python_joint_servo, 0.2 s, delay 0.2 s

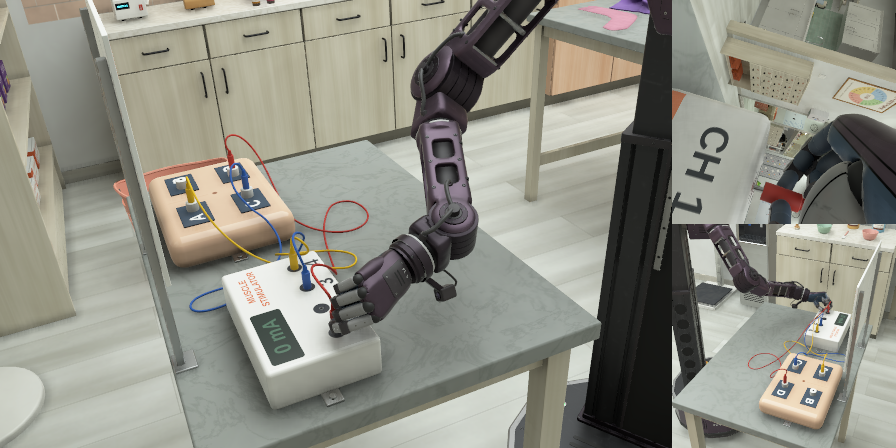R joints 26 37 -59 78 -45 -52 42, 570 -285 79, 51 -75 -42, 86 49 17, 1, tips 13 28 90, 16 46 91, 5 38 53, -8 36 47, -18 35 43. Torso joints 786. Base. Camera 1048 155 582, -66 -57 -49, -61 78 -9
arm.servo_j([0.458, 0.645, -1.038, 1.361, -0.785, -0.915, 0.734])
arm.gripper.move(0.001)
arm.move_thumb(0.013, 0.028, 0.090)
arm.move_index(0.016, 0.046, 0.091)
arm.move_middle(0.005, 0.038, 0.053)
arm.move_ring(-0.008, 0.036, 0.047)
arm.move_little(-0.018, 0.035, 0.043)
torso.move(0.786)
base.move(0.000, 0.000, 0.000)

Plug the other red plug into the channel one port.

arm.servo_j([0.455, 0.635, -1.040, 1.334, -0.799, -0.904, 0.752])
arm.gripper.move(0.000)
arm.move_thumb(0.018, 0.047, 0.078)
arm.move_index(0.020, 0.028, 0.078)
arm.move_ring(-0.008, 0.035, 0.047)
arm.move_little(-0.018, 0.034, 0.044)
